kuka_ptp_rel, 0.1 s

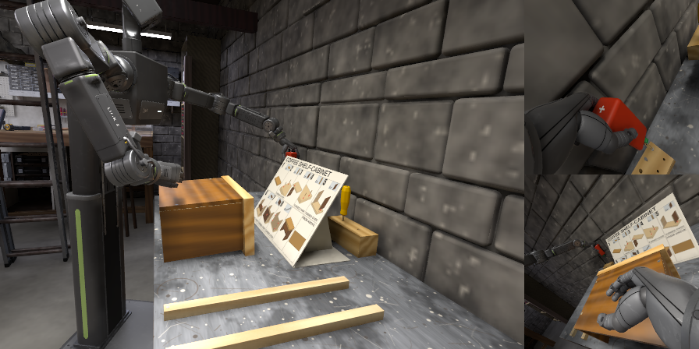R joints -52 108 -11 105 21 62 111, 282 -279 248, -47 85 -22, 88 45 -13, 30, tips 12 18 104, 18 61 105, 3 61 106, -10 62 102, -23 63 92. L joints 77 52 -95 68 77 -33 25, 656 354 211, 4 -8 -100, -100 1 -4, 30, tips 35 -19 102, 15 -66 105, 4 -58 103, -9 -36 47, -18 -35 42. Torso joints 843. Base. Camera 605 -1073 406, -6 98 -19, 100 7 5

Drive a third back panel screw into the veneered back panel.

R: PTP_REL {A1 0.24, A2 -0.05, A3 -0.32, A4 0.07, A5 -0.03, A6 0.04, A7 -0.13}
L: PTP_REL {A1 0.76, A2 0.72, A3 0.21, A4 1.28, A5 -0.38, A6 -0.96, A7 0.53}
L: GRIP(15.3)
